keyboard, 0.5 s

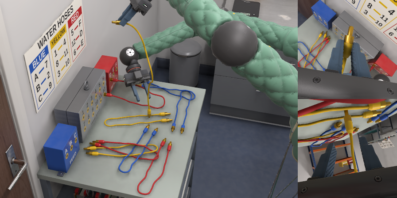R -17 1153 1428, 32 53 -78, 93 -4 36, 40. L -91 726 1340, -64 75 -17, -26 0 97, 14. Base. Camera 1238, 0 63 78, 100 -1 0

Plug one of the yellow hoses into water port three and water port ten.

R> d20 f37 s34 k1 l1 L> s1 x14
